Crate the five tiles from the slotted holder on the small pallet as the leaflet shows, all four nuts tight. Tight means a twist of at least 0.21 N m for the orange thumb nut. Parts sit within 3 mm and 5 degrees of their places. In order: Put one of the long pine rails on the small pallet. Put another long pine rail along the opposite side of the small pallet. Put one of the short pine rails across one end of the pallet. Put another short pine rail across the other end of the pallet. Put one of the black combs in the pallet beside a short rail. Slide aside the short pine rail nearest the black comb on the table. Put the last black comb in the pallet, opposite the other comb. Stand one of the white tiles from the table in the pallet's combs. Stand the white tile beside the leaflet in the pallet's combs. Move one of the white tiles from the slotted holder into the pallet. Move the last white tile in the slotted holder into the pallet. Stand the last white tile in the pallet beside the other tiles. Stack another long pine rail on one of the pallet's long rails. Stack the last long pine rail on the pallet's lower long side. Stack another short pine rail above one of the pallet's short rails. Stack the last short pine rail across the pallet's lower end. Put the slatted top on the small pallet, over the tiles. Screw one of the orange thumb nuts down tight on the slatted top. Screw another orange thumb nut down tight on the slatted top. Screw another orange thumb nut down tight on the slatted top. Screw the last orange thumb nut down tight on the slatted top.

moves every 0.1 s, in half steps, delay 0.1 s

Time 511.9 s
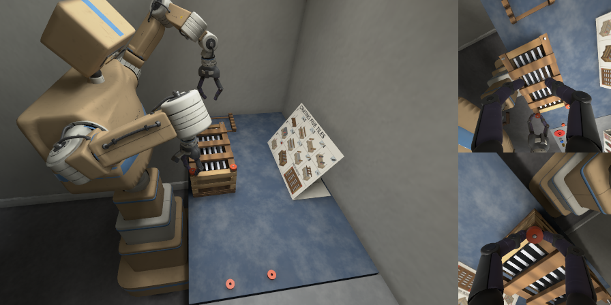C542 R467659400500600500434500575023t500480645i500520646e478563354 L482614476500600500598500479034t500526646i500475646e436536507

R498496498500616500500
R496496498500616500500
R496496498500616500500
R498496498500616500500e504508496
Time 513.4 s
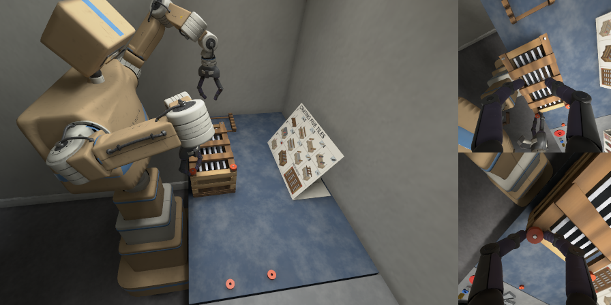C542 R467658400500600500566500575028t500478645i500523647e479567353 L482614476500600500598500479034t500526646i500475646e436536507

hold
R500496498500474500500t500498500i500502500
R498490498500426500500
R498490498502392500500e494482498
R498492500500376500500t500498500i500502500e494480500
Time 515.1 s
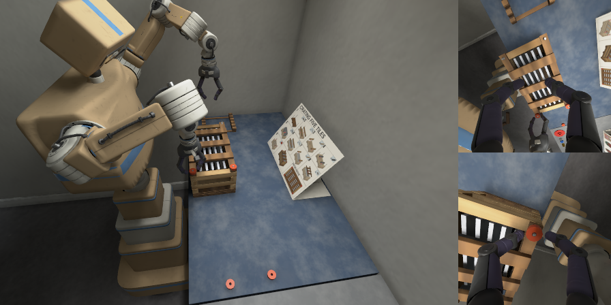C542 R467657400500600499422499437035t500474646i500526647e475556356 L482614476500600500598500479034t500526646i500475646e436536507

R498498498500376500500
R498498498502376500500
R498498498502374500500e492486503
R498498498500374500500
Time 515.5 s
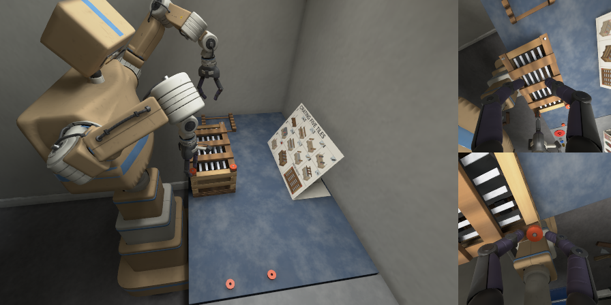C542 R467657400500600500499500400035t500474646i500526647e472553357 L482614476500600500598500479034t500526646i500475646e436536507

R498496498500376500500
R498496498500376500500
R498498498500374500500e490486507
R498498498500376500500
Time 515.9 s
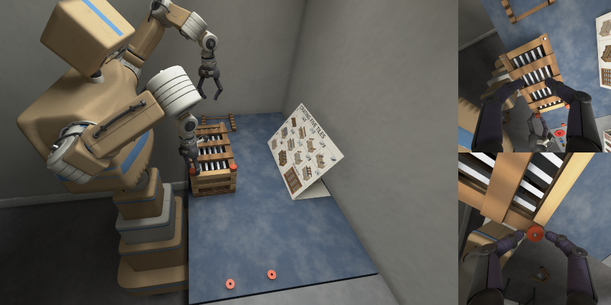C542 R467657400501600500576499436035t500474646i500526647e470550359 L482614476500600500598500479034t500526646i500475646e436536507

R498500498500376500500
R498504498500374500500
R498504498500400500500e493494508
R500502498500450500500
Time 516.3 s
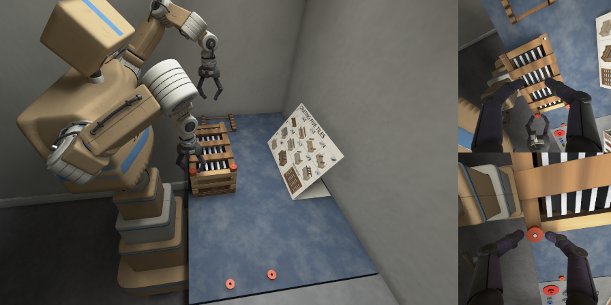C542 R467658400501600500599499517035t500474646i500526647e469548360 L482614476500600500598500479034t500526646i500475646e436536507

R498500498
hold
hold
hold
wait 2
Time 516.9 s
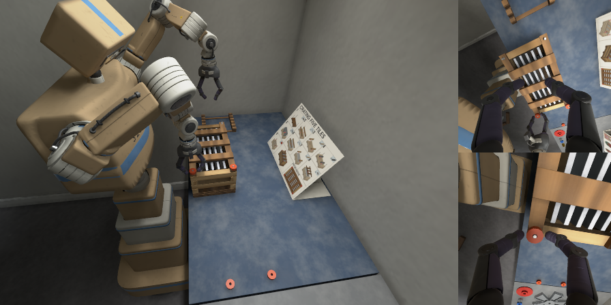C542 R467658400500600500596500529035t500474646i500526647e468548361 L482614476500600500598500479034t500526646i500475646e436536506

Rt500506500i500495500
hold
Ri500495500
Rt500505498i500494498
Rt500512496i500483494
Rt500517493i500475490
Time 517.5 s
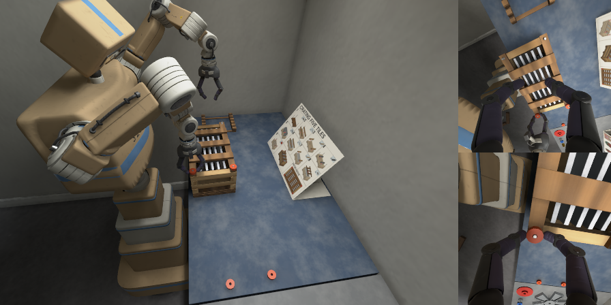C542 R467658400500600500596500529025t500479646i500521646e468548361 L482614476500600500598500479034t500526646i500475646e436536506

R498498498500524500500t500515494i500478491
R498496498502566500500i500479492
R498496498502600500500t500513495i500481493
R498496498500614500500t500512496i500482494e511512491
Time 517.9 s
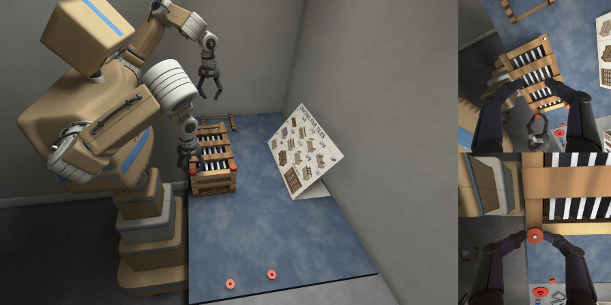C542 R467658400500600501599500490023t500480646i500520646e470550359 L482614476500600500598500479034t500526646i500475646e436536507

R498496498500616500500i500483494
R498496498500614500500i500484494
R498498498500618500500t500511496i500485495e510512493
R498498498500616500500i500486495
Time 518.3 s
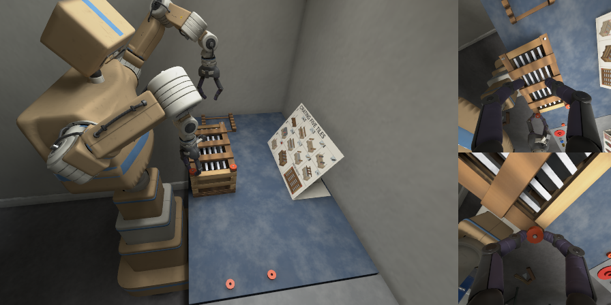C542 R467659400500600500560500420024t500480646i500520646e472552358 L482614476500600500598500479034t500526646i500475646e436536507

R498496498500614498500t500510497
R498496496500614498500i500487496
R498496498502614498500e508510494
R498498498502616500500t500510497
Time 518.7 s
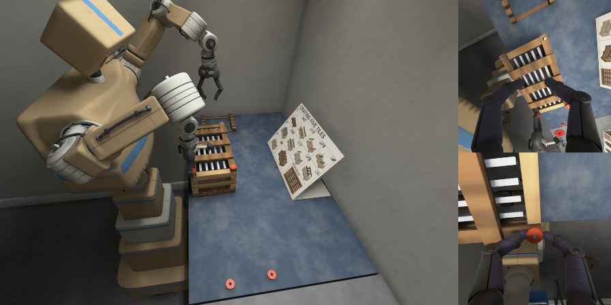C542 R467658400501600500484500401024t500479646i500520646e474555357 L482614476500600500598500479034t500526646i500475646e436536507

R498498498500618500500t500509497i500488496
R498496498500616500500i500489496
R498496498500616500500t500508497e506510496
R498498498500616500500i500490497
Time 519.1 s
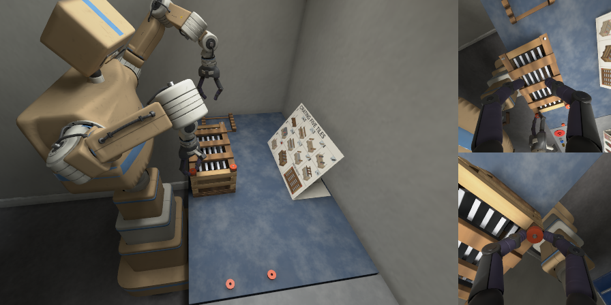C542 R467658400501600500417500444024t500480646i500521646e475558356 L482614476500600500598500479034t500526646i500475646e436536507

R496498498500616500500
R496496498500616500500
R498496498500616500500t500509497i500488496e506512496
R498496498500614500500t500510497
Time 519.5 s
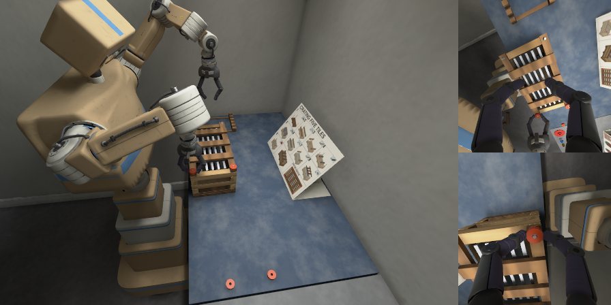C542 R467659400500600499403500523024t500479646i500521646e477560355 L482614476500600500598500479034t500526646i500475646e436536507

R496496498500614498500i500487496
R498496498502614498500
R498496498502616500500t500509497i500488496e505512492
R498496498502616500500
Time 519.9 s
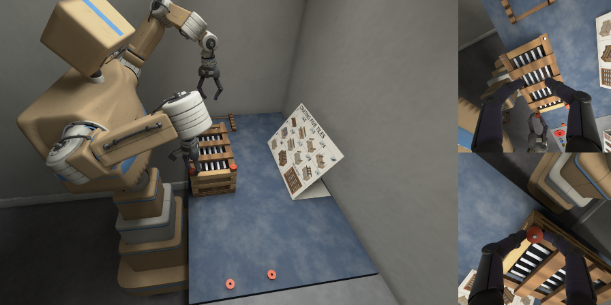C542 R467659400500600500450500587024t500480646i500521646e478563354 L482614476500600500598500479034t500526646i500475646e436536507

R498496498500616500500t500508497i500490496
R498496498500616500500i500490497
R498496498500616500500t500507498e504512498
R498496500500614500500t500508497i500488496
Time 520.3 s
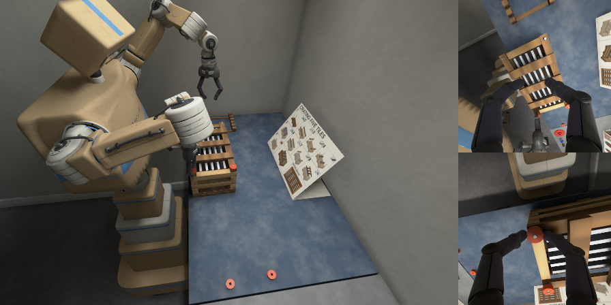C542 R467659400500600500528500596025t500480646i500521647e479566353 L482614476500600500598500479034t500526646i500475646e436536507

R498496500500592500500
R498496498502548500500
R498496498
hold
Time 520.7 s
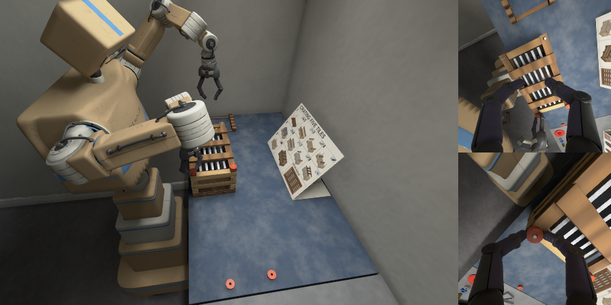C542 R467659400500600500565500576024t500480646i500521646e480568353 L482614475500600500598500479034t500526646i500475646e436536507

Rt500509497i500488496
hold
Ri500487496
hold
R498494498
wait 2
Rt500506498i500491497
Rt500502499i500497499
Rt500499500i500501500
Rt500497500i500503500
Rt500498500
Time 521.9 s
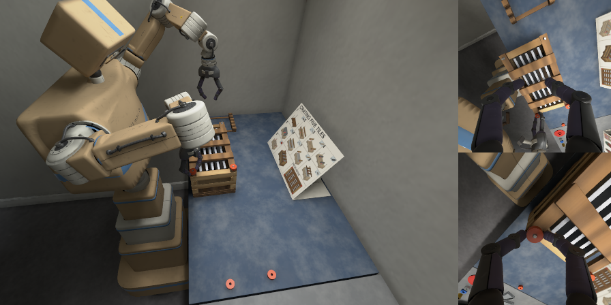C542 R467658400500600500565500576027t500478646i500522647e479567352 L482614476500600500598500479034t500526646i500475646e436536507

hold
R498498500500492500500t500497500i500503500
R498496500498450498500i500502500
R498492498498406498500e493482508
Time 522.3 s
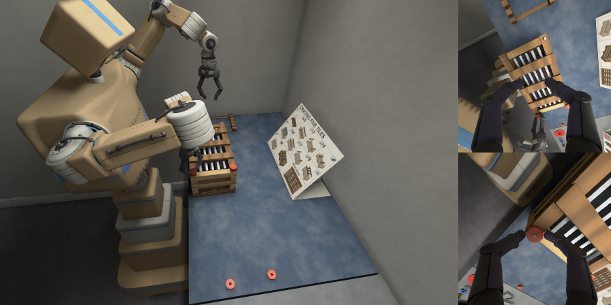C542 R467658400500600500561500579033t500475646i500525647e479567353 L482614476500600500598500479034t500526646i500475646e436536507

R498492498500380500500e492478503
R496496498500378500500e494482500
R498498498500378500500
R498498498500374500500
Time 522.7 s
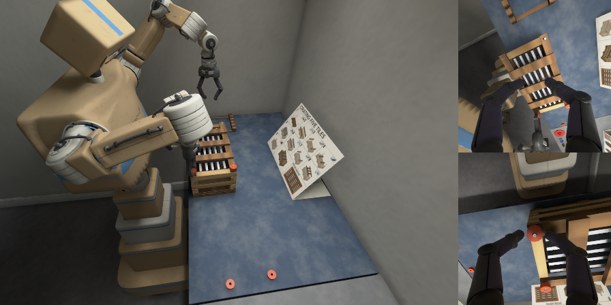C542 R467657400501600500484500599035t500474646i500526647e478563354 L482614476500600500598500479034t500526646i500475646e436536507

R498498500500374500500
R498498498500376500500e494484502
R498496498500376500500
R498496498500376500500
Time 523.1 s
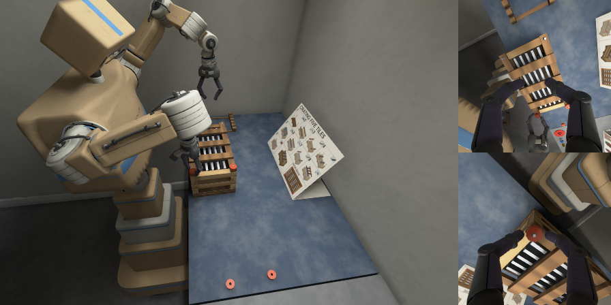C542 R467657400500600500413500550035t500474646i500526647e477560354 L482614476500600500598500479034t500526646i500475646e436536507

R498498500500376500500
R498498498500376500500e492486505
R498498498500376500500
R498496498500376500500
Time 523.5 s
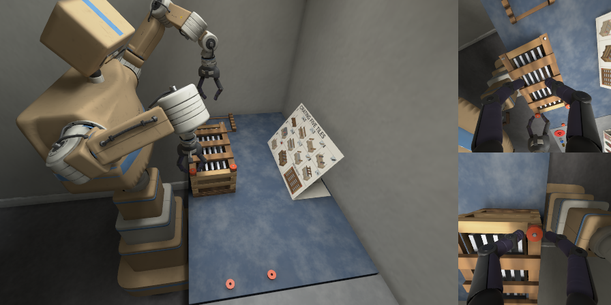C542 R467657400500600500406500465035t500474646i500526647e475557355 L482614476500600500598500479034t500526646i500475646e436536507

R498498498500374500500e492486505
R498498498502376500500
R498498498500374500500
R498496498500374500500e490484507
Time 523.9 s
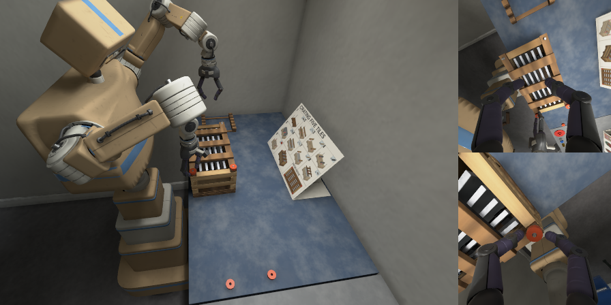C542 R467657400500600500468500405035t500474646i500526647e474555356 L482614476500600500598500479034t500526646i500475646e436536507

R498498498500378500500
R498498498500376500500
R498498498500378500500
R498496500502376500500e489484509
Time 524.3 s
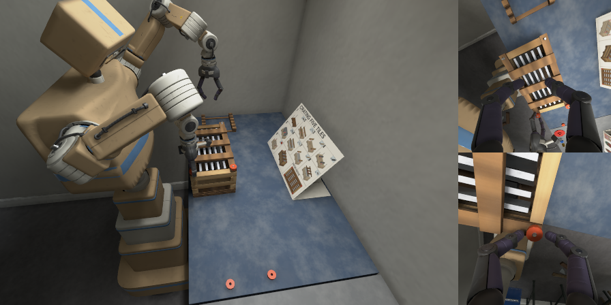C542 R467657400500600499553499415035t500474646i500526647e472552358 L482614476500600500598500479034t500526646i500475646e436536507

R498496498502378500500
R498498498500376500500
R498502498500376500500
R498504498500386500500
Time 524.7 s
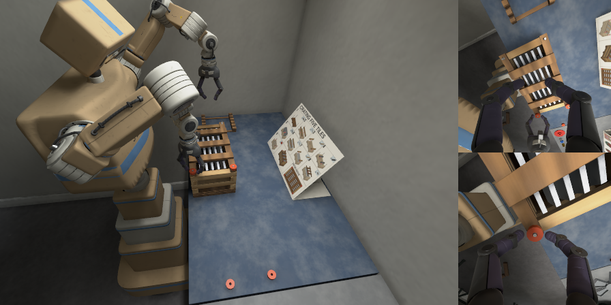C542 R467657400500600499599500486035t500474646i500526647e469549360 L482614476500600500598500479034t500526646i500475646e436536507

R498504498500426500500e495496508
R498502498500470500500
hold
hold
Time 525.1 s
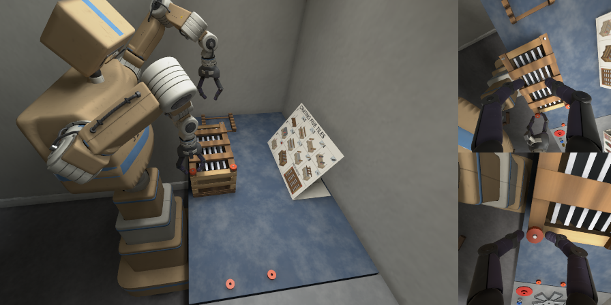C542 R467659400500600499595500531035t500474646i500526647e468548361 L482614476500600500598500479034t500526646i500475646e436536507

hold
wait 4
R498500498
hold
hold
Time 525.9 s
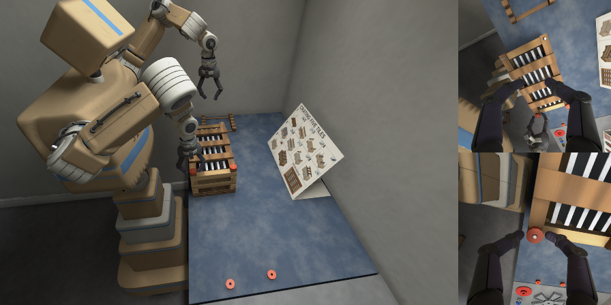C542 R467659400500600500595500530035t500474646i500526647e469548361 L482614476500600500598500479034t500526646i500475646e436536507

hold
Rt500506500i500495500
hold
Rt500506500i500495500
Rt500504500i500495500
Rt500506498i500492497
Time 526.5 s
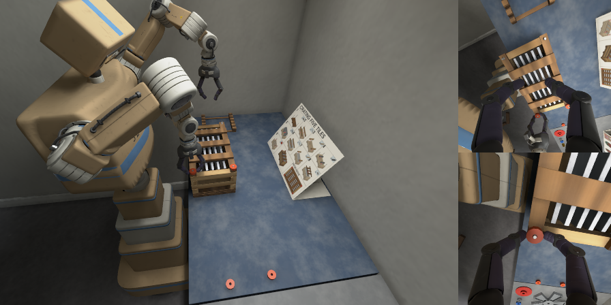C542 R467659400500600500595500530023t500480646i500520647e469548361 L482614476500600500598500479034t500526646i500475646e436536507

Rt500516493i500477490
Rt500524488i500466482
Rt500522490i500469485
R498496498500522500500t500522490i500468485
R498496498500560500500t500522490i500467484
R500496498500590500500
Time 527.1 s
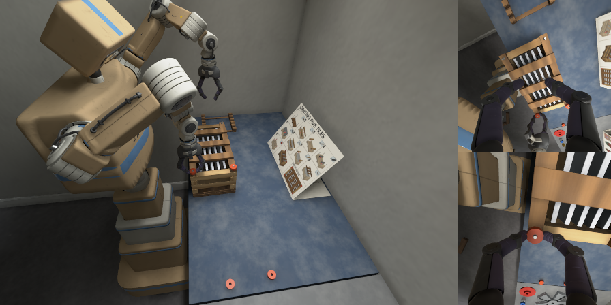C542 R467659400500600499599500513021t500482646i500519646e469549361 L482614476500600500598500479034t500526646i500475646e436536507

R498496498500602500500
R498496498500602498500e508508494
R498496498500602498500i500468485
R498496498500602498500
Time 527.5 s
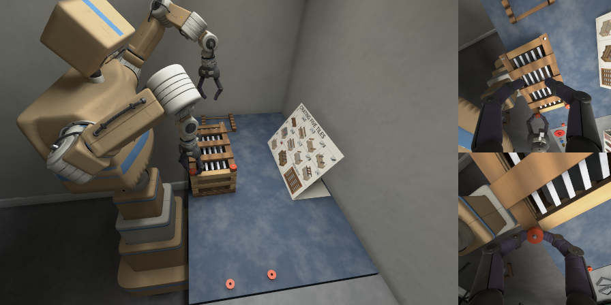C542 R467659400500600499583500445021t500481646i500519646e471551360 L482614476500600500598500479034t500526646i500475646e436536507

R498496498502604500500
R498496498500600500500e508510494
R498496498500602498500t500521491i500470486
R498496498500580498500
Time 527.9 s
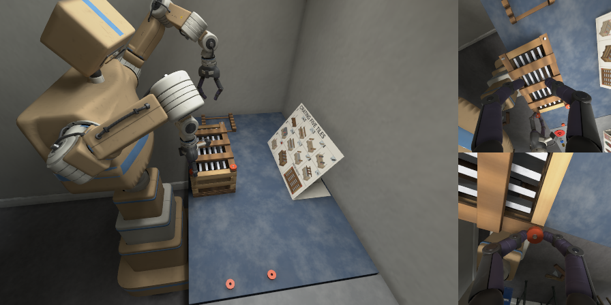C542 R467659400500600499525499403021t500481646i500519646e473554358 L482614476500600500598500479034t500526646i500475646e436536507

R498496496500540500500t500520491
R498496498500512500500i500471486
hold
hold
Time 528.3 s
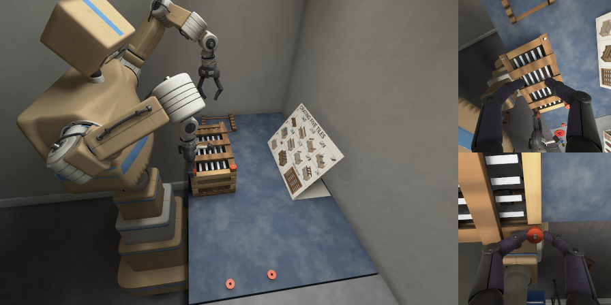C542 R467659400500600499507499400021t500481646i500519646e473555358 L482614476500600500598500479034t500526646i500475646e436536507

R498496496500542500500
R498496496500586500500
R498496498500610498500e506510496
R498496498500612498500
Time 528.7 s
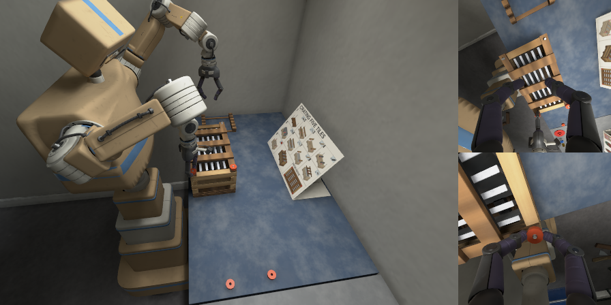C542 R467659400500600499461500408021t500481646i500519646e474556357 L482614476500600500598500479034t500526646i500475646e436536507

R498496496500612498500
R498496498500610500500
R498496498500610500500e506510496
R496496498502610498500
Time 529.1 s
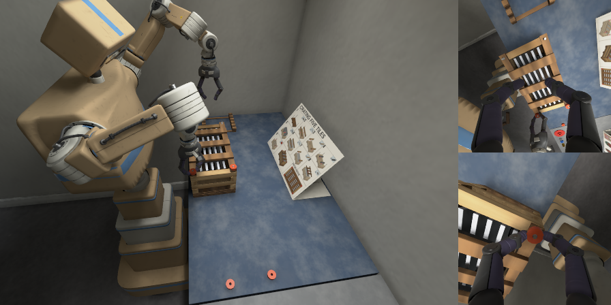C542 R467659400500600499407500464021t500481646i500519646e476559356 L482614476500600500598500479034t500526646i500475646e436536507

R496496498500610498500
R496496498500612500500
R496496498500610500500e508514494
R496496498502610498500
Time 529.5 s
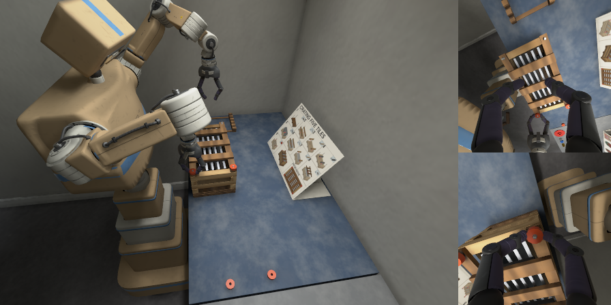C542 R467659400500600499408501539021t500481646i500519646e477562355 L482614476500600500598500479034t500526646i500475646e436536507

R496496498500612498500
R498496498500612500500e504510496
R498496498500614500500
R498498498500490500500
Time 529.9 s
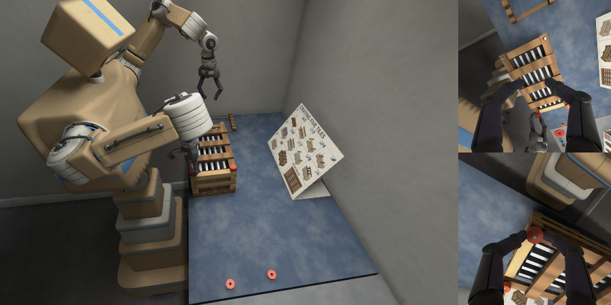C542 R467659400500600499462501593021t500481646i500519646e478564354 L482614476500600500598500479034t500526646i500475646e436536507

R498498498500446500500
hold
hold
hold
R498498498500514500500
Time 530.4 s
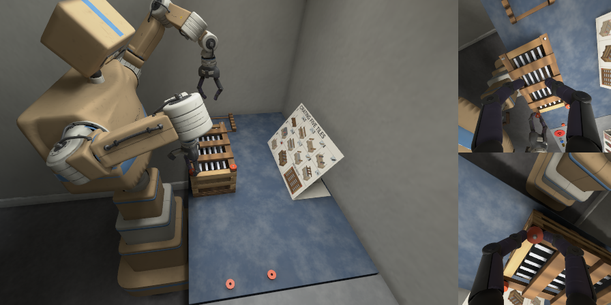C542 R467659400500600499442501581021t500481646i500519646e478564354 L482614476500600500598500479034t500526646i500475646e436536507

R498498498500530498500
R498498498500538498500
R498498498500538500500
R498498498500540500500
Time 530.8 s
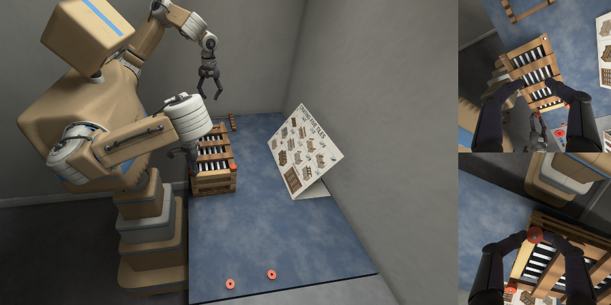C542 R467659400500600499459501591021t500481646i500519646e478565354 L482614476500600500598500479034t500526646i500475646e436536506

R498498498500538500500t500521491i500470486
R498498498500524498500
hold
R498498500500504500500
